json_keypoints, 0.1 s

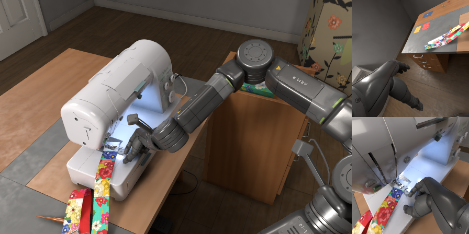R 560 -560 848, 62 -8 -78, -29 -95 -14, 14, tips 15 24 124, 16 64 124, 7 43 74, -10 40 66, -22 40 59. L 431 -66 1033, 0 0 -100, -100 0 0, 96, tips 15 12 123, 21 -106 124, 4 -106 125, -13 -107 122, -28 -104 102. Camera 658 91 1563, -28 -70 -66, -93 36 1
{"right": {"points": [486.0, -551.0, 941.5, 565.4, -543.9, 850.2, 555.5, -576.2, 845.5], "thumb": [14.7, 24.3, 124.2], "index": [15.6, 63.7, 123.9], "middle": [6.6, 43.1, 73.8], "ring": [-9.9, 40.1, 65.7], "little": [-21.5, 39.5, 59.2]}, "left": {"points": [431.2, -66.3, 1153.5, 373.1, -66.2, 1033.5, 489.1, -66.1, 1033.4], "thumb": [15.0, 12.0, 123.1], "index": [21.1, -105.6, 124.2], "middle": [4.0, -106.2, 125.3], "ring": [-12.6, -106.9, 121.5], "little": [-28.2, -104.4, 102.2]}}

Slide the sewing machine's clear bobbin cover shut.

{"right": {"points": [490.9, -557.0, 937.5, 570.9, -547.5, 846.5, 559.7, -584.1, 841.0], "thumb": [14.8, 23.9, 123.9], "index": [14.1, 73.9, 126.3], "middle": [6.6, 43.4, 73.1], "ring": [-9.9, 40.1, 65.6], "little": [-21.1, 39.5, 58.9]}, "left": {"points": [431.0, -66.8, 1153.5, 372.9, -66.7, 1033.6, 488.9, -66.7, 1033.5]}}
